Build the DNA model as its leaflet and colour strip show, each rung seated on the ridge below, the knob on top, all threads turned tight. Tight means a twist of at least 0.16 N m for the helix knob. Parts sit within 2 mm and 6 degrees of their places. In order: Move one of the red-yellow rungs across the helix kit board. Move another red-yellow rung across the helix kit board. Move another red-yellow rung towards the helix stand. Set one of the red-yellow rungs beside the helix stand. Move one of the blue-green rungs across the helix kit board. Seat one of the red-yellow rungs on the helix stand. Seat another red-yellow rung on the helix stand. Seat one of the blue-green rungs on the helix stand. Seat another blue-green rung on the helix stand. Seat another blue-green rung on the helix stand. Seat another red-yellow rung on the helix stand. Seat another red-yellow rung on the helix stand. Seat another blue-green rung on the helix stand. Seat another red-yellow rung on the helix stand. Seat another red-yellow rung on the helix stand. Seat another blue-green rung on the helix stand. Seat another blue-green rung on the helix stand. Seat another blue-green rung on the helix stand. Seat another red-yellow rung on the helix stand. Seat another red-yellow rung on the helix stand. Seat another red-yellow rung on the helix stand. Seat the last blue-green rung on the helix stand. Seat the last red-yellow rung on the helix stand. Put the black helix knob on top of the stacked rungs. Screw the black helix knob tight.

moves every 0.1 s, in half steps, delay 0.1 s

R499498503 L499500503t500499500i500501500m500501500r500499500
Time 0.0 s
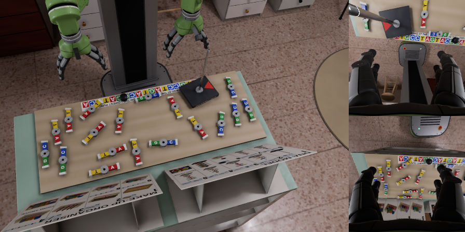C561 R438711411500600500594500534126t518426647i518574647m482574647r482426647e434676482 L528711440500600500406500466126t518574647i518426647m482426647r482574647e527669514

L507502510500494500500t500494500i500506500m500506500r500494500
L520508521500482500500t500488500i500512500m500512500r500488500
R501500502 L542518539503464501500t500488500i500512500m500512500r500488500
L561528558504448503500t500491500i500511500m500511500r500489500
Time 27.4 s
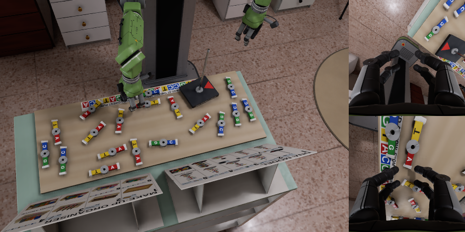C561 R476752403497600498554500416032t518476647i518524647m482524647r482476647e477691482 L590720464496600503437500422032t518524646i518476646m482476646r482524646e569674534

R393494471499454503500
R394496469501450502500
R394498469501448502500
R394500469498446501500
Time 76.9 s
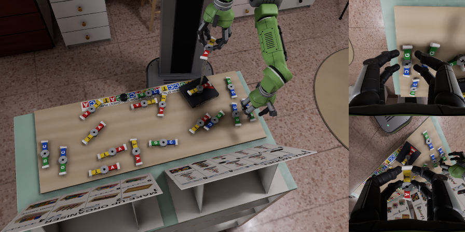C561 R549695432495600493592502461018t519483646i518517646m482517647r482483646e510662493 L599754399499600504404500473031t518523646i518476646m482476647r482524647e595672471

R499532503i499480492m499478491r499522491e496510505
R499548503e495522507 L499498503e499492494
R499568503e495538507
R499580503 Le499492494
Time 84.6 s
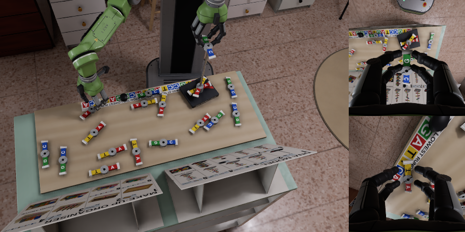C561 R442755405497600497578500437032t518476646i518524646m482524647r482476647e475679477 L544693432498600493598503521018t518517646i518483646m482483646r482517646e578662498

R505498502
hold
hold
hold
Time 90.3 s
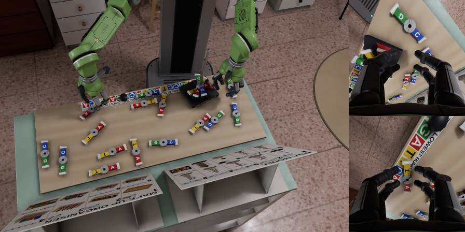C561 R442755405497600497578500437032t518476646i518524646m482524647r482476647e475679477 L571747417495600497578502437031t519523646i518477646m482476647r482524646e586682495

L477528412
L471516434496498497500
L476508461497492499500
L486502483
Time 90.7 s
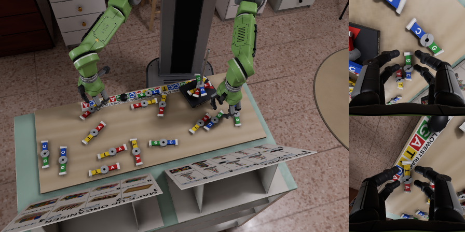C561 R442755405497600497578500437032t518476646i518524646m482524647r482476647e475679477 L567754399497600498570501429031t519523646i518477646m482476647r482524646e583676475

L494498494
L500498500498498501500
hold
hold
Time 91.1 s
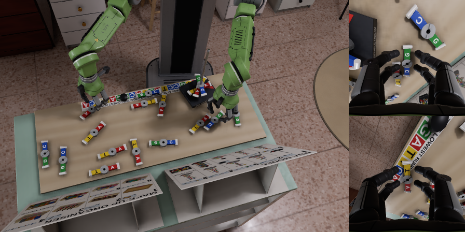C561 R442755405497600497578500437032t518476646i518524646m482524647r482476647e475679477 L565755396497600497572500431031t519523646i518477646m482476647r482524646e581674472

hold
L505506504
L509512509
L509518509
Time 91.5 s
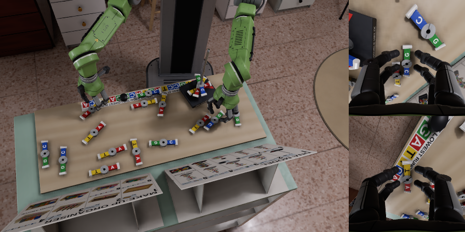C561 R442755405497600497578500437032t518476646i518524646m482524647r482476647e475679477 L565755396497600497572500431031t519523646i518477646m482476647r482524646e581674472

L506520506
L502520504e497492490
L498516501
L496508497
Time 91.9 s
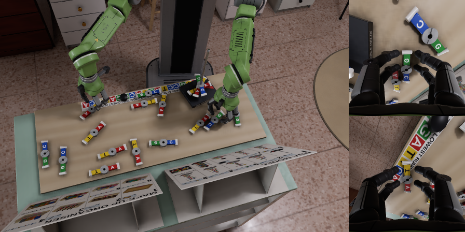C561 R442755405497600497578500437032t518476646i518524646m482524647r482476647e475679477 L566760397497600497572500431031t519523646i518477646m482476647r482524646e582675472

L496504497
hold
L500498500
hold
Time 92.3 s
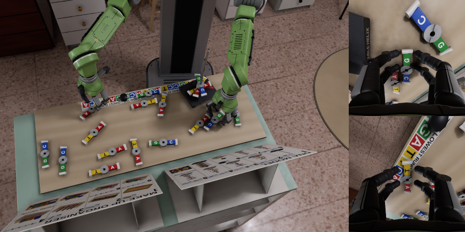C561 R442755405497600497578500437032t518476646i518524646m482524647r482476647e475678477 L565761396497600497572500431031t519523646i518477646m482476647r482524646e581674470

Lt500497500i500504500m500505500r500496500
hold
Lt500497500r500496500
Lt500497500i500504500m500505500r500496500
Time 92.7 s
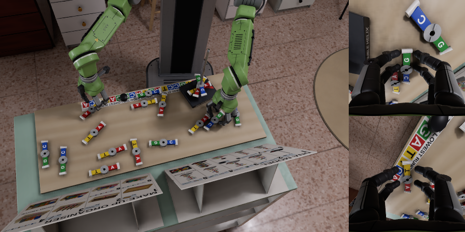C561 R442755405497600497578500437032t518476646i518524646m482524647r482476647e475678477 L565761396497600497572500431026t519521646i518479646m482479647r482522646e581673470

Lt500497501i500504501m500505500r500496500
L502498504t500497501m500501500r500501500
Lt500501500i500501500m500502499r500499500
Lt500495498i500508497m500510497r500490497
Lt500490495i500515493m500517493r500482493
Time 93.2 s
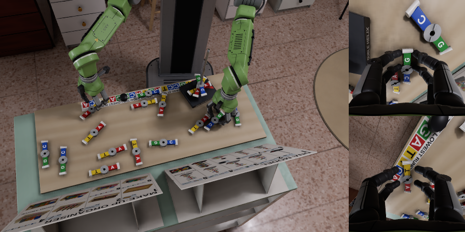C561 R442755405497600497578500437032t518476646i518524646m482524647r482476647e475678477 L565761396497600497572500431021t519519647i518482647m482481647r482521647e581673470

Li500514494m500516494r500483494
hold
Lt500491497r500485495
hold
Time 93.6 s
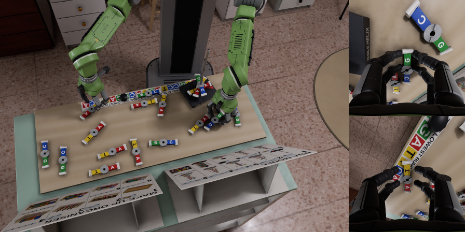C561 R442755405497600497578500437032t518476646i518524646m482524647r482476647e475678477 L565761396497600497572500431018t519518646i518484646m482483646r482519646e581673470

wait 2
L502480504
L502458504500506500500
L504434507498528501500r500484494
L506418515498550501500t500489496i500515494m500518493r500482493
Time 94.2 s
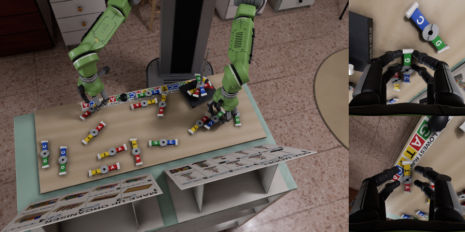C561 R442755405497600497578500437032t518476646i518524646m482524647r482476647e475678477 L565757396497600497571500430018t519518646i518484646m482483646r482519646e581674472

L503404519500564500500t500487495i500518493m500520492r500480492
L497394520500570500500i500519492m500521491r500479491
L491390516503566501500
L486388517503558501500
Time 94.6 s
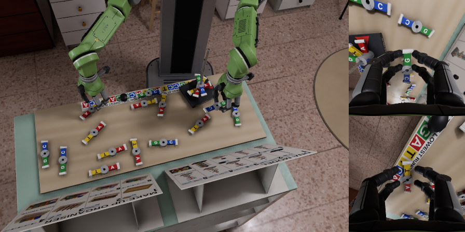C561 R442755405497600497578500437032t518476646i518524646m482524647r482476647e475678477 L565738399495600497537499407018t518518646i518484646m482483646r482519646e583672477

L481386515503552501500
L476386515503548501500
L475386516503542501500
Re499502498 L475386516503540501500e487426489
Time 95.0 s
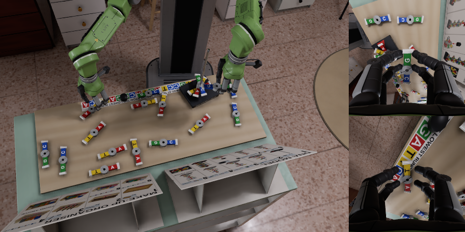C561 R442755405497600497578500437032t518476646i518524646m482524647r482476647e475678477 L561715402494600500499500400018t518518646i518484646m482483646r482518646e581663477

L474388519503540501500
L473392526503544501500
L471406543503554501500
L473430560503560501500
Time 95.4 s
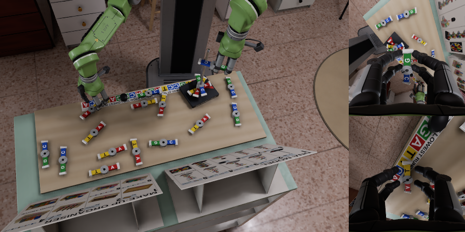C561 R442755405497600497578500437032t518476646i518524646m482524647r482476647e475679477 L555692406494600502470500405018t518518646i518484646m482483646r482518646e579648477

Re499500498 L482486571503554501500e498500538
Re499498498 L493536567503542501500e503546539
L501550545504524500500e503548526
L502536521503510501500
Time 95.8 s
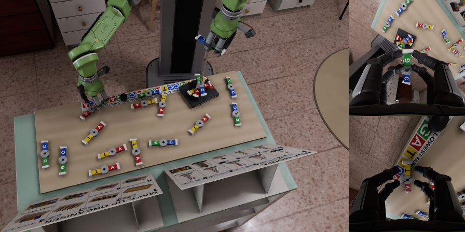C561 R442755405497600497578500437032t518476646i518524646m482524647r482476647e475679477 L551687418495600505437500422018t518518646i518484646m482483646r482518646e578647486

L501520506
L501510502502500499500
hold
hold
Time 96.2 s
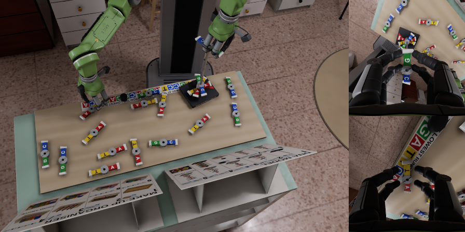C561 R442755405497600497578500437032t518476646i518524646m482524647r482476647e475679477 L551692421495600506434501425018t518518646i518484646m482483646r482518646e579651487

hold
hold
hold
hold
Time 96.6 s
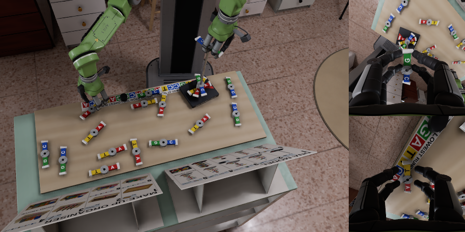C561 R442755405497600497578500437032t518476646i518524646m482524647r482476647e475679477 L551692421495600506434502425018t518518646i518484646m482483646r482518646e579651487

L504502503
L504506503
L502510504
L502512504
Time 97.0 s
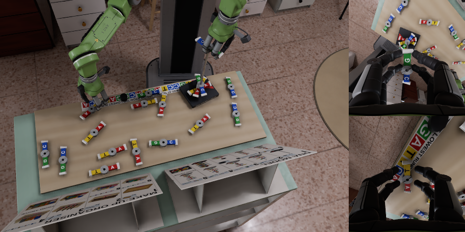C561 R442755405497600497578500437032t518476646i518524646m482524647r482476647e475679477 L551693421495600507434502425018t518518646i518484646m482483646r482518646e579651487

hold
hold
hold
L504506503
L504512503
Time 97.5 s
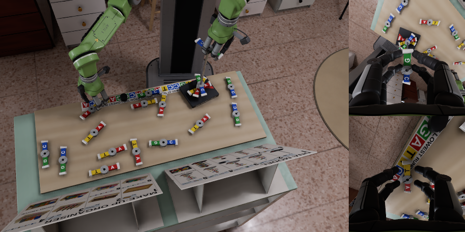C561 R442755405497600497578500437032t518476646i518524646m482524647r482476647e475679477 L551695421495600507434502425018t518518646i518484646m482483646r482518646e579653487

L502522504
L501532502t500487495i499518492m499520492r499479492
L502548504498502501500
L502562504
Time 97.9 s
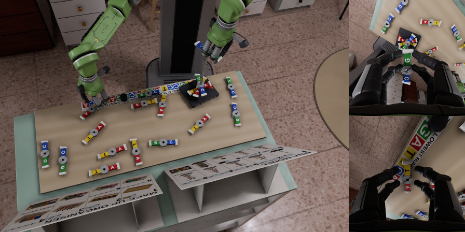C561 R442755405497600497578500437032t518476646i518524646m482524647r482476647e475679477 L551700421495600507434502425018t518518646i518484646m482483646r482518646e579656488

L501574502501500502500
L501578502
L503578501501500502500
L502578504499500503500
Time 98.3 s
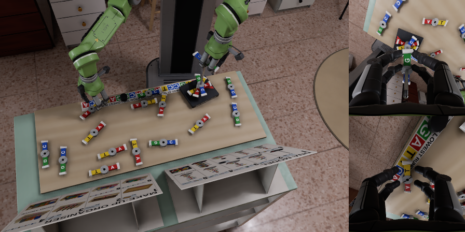C561 R442755405497600497578500437032t518476646i518524646m482524647r482476647e475679477 L551712421495600507433502425017t518518646i518484646m482483646r482518646e579665489

L502578504
L502576504
L501574502
L501568502
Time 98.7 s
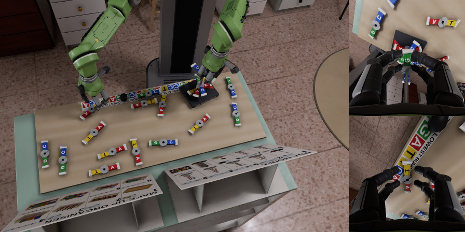C561 R442755405497600497578500437032t518476646i518524646m482524647r482476647e475679477 L551731421494600508433502425017t518518646i518484646m482483646r482518646e580673489

L501552502
L502532504t501490496i499514494m499516494r499485494
L504514503t500497499i500505499m500506499r500495499
Lt500501500i500499500m500499500r500501500
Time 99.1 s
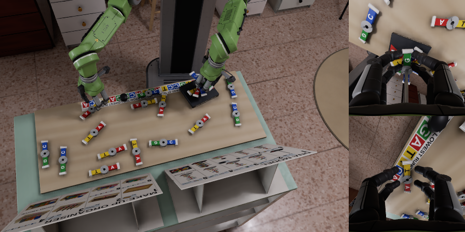C561 R442755405497600497578500437032t518476646i518524646m482524647r482476647e475679477 L551743421494600508433502425018t518518646i518484646m482483646r482518646e580677490

L501498502500500500500t500501500i500499500m500499500r500501500
Lt500502500i500498500m500498500r500501500
Lt500502500i500498500m500498500r500502500
Lt500503500i500497500m500497500r500503500
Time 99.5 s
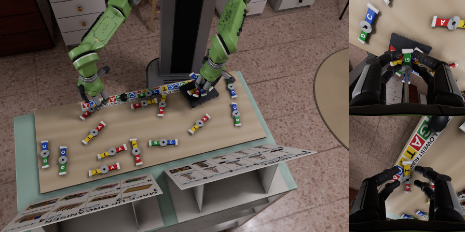C561 R442755405497600497578500437032t518476646i518524646m482524647r482476647e475679477 L551743421494599508433502425022t518520646i518482646m482481647r482520647e580677489

hold
Li500497500m500496500
Lt500501500i500497500r500501500
Lt500501500r500501500
hold
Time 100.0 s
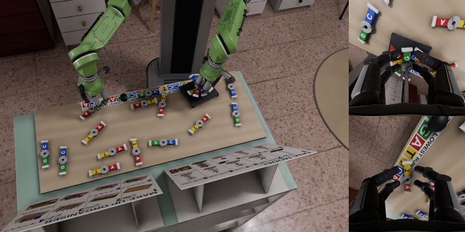C561 R442755405497600497578500437032t518476646i518524646m482524647r482476647e475679477 L551743421494599508433502425029t518523646i518478646m482476647r482523647e580677489

hold
Lt500501501
hold
L503496501
L509484495
L520472487500504500500
L541470466498520501500
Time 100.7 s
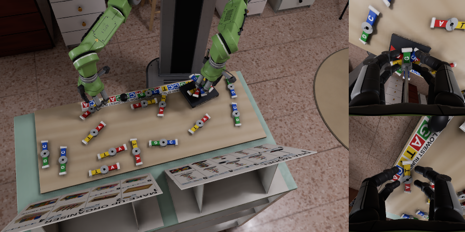C561 R442755405497600497578500437032t518476646i518524646m482524647r482476647e475679477 L552741420494600508433501426032t518524647i518477646m482476647r482524647e580676489

L562478446497538499500
L574498435497550499500
L579520432496556497500
L577542436496554497500
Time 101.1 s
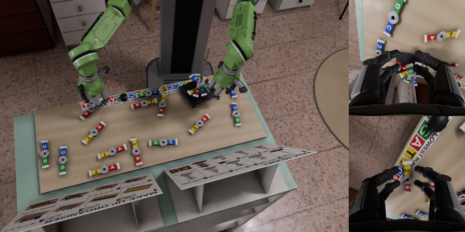C561 R442755405497600497578500437032t518476646i518524646m482524647r482476647e475679477 L565739408496600508415501447032t518524647i518477646m482476647r482524647e582672481

L572554440495550498500
L564558450494546501500
Re498496496 L555552459494540501500e518480449
L538536473493528499500
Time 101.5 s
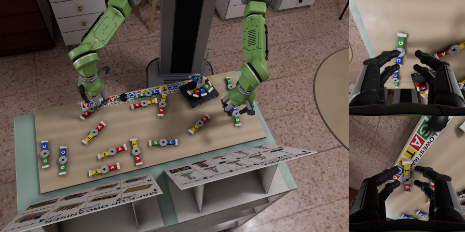C561 R442755405497600497578500437032t518476646i518524646m482524647r482476647e475679477 L579750396499600507402500480032t518524647i518477646m482476647r482524647e586668468

L522520486493516499500
L510510497496508500500
L504502500
hold
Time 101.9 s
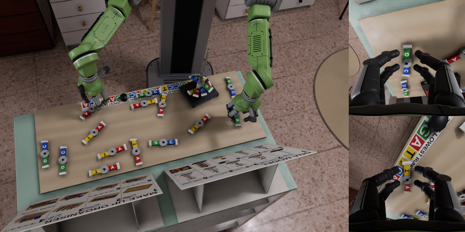C561 R442755405497600497578500437032t518476646i518524646m482524647r482476647e475679477 L584754393499600504400500492032t518524647i518477646m482476647r482524647e588666463

L501500502
hold
hold
hold
hold
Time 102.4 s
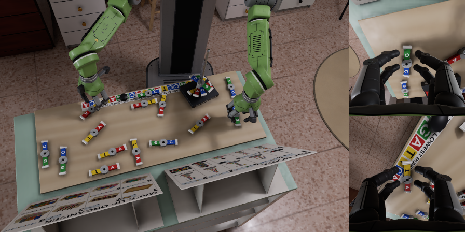C561 R442755405497600497578500437032t518476646i518524646m482524647r482476647e475679477 L584755392499600504400500491032t518524647i518477646m482476647r482524647e588666463

L500498504
hold
L500498504500502500500
hold
hold
